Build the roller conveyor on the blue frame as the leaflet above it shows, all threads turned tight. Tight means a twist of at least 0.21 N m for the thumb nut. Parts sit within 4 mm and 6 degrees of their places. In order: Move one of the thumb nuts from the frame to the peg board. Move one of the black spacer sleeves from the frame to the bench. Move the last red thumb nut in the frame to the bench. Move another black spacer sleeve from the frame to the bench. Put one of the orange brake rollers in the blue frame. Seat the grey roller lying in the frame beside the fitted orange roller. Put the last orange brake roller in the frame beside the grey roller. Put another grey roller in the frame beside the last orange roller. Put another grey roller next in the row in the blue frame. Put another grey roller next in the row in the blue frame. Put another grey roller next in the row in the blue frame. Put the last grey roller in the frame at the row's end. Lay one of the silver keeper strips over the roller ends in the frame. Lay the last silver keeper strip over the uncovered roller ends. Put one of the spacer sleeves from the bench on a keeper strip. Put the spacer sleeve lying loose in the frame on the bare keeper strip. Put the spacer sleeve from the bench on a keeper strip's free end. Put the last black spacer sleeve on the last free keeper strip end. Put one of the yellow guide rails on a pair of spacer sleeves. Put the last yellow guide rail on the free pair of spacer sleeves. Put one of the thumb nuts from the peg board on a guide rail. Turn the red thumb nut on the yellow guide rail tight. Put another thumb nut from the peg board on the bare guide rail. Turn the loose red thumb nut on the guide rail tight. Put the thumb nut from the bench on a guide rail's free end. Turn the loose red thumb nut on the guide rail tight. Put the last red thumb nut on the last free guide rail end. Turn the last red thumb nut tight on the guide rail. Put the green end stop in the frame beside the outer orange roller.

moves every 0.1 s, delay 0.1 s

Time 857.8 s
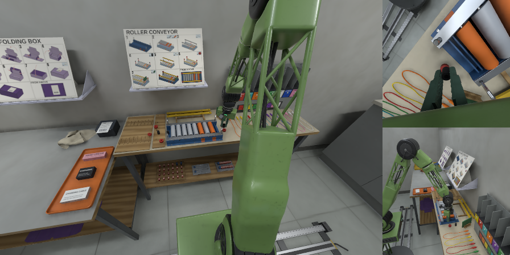C542 R556646410500600501406500535016e548489343

R486480523500482500500
R486479523500483500500
R487480521501484500500
R489483519501485500500
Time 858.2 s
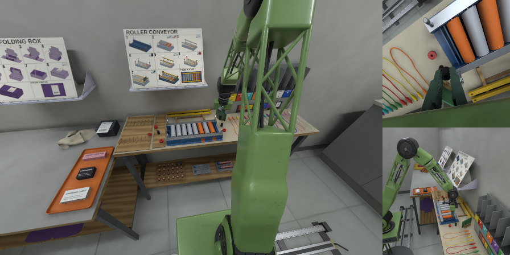C542 R550636421501600501400500506016e545488342

R490486516500487500500
R492489513500490500500
R495492509500494500500
R497495506500496500500
